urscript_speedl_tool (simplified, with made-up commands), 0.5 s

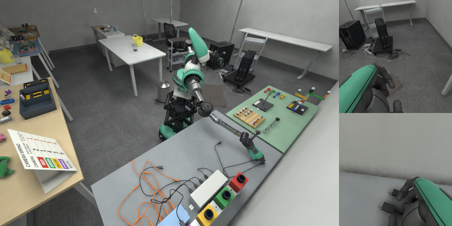R 685 942 565, 45 87 21, 42 0 -91, 17, tips 17 24 107, 17 70 108, 6 43 75, -10 40 66, -21 39 60. L 690 758 1712, 41 88 -26, -54 0 -84, 14, tips 17 -27 107, 17 -68 108, 6 -43 74, -10 -40 66, -21 -39 59. Base. Camera 1748, 2 68 74, 100 -2 0

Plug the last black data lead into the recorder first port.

right: speedl(in_tool([0.005, 0.005, 0.022, -0.02, 0.00, 0.05]), a=5)
right: rq_move(209)
right: set_thumb([0.000, 0.000, 0.000])
right: set_index([0.000, 0.000, 0.000])
right: set_middle([0.000, 0.000, 0.000])
right: set_ring([0.000, 0.000, 0.000])
right: set_little([0.000, 0.000, 0.000])
left: speedl(in_tool([0.000, 0.000, 0.000, 0.00, 0.00, 0.00]), a=5)
left: rq_move(219)
left: set_thumb([0.000, 0.000, 0.000])
left: set_index([0.000, 0.000, 0.000])
left: set_middle([0.000, 0.000, 0.000])
left: set_ring([0.000, 0.000, 0.000])
left: set_little([0.000, 0.000, 0.000])
set_base([0.000, 0.000, 0.000])
